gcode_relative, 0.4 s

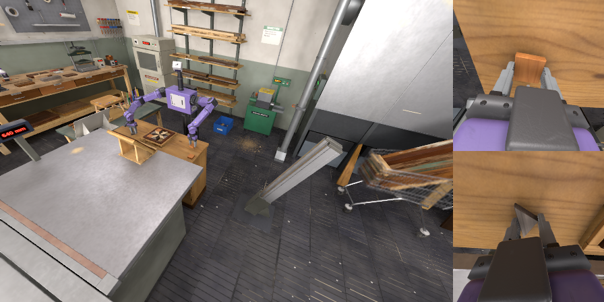R 590 -277 26, 0 0 -100, -28 96 0, 37. L 470 405 31, 0 0 -100, -12 -99 0, 53. Base. Camera 1637 1173 1115, -73 -24 -64, -39 92 10

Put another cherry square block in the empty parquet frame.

T1 G91 G1 X0.0 Y0.0 Z0.0 A0.0 B0.0 C0.0 S27.1
T2 G91 G1 X-6.1 Y-65.8 Z16.4 A0.0 B-0.1 C1.3 S43.2
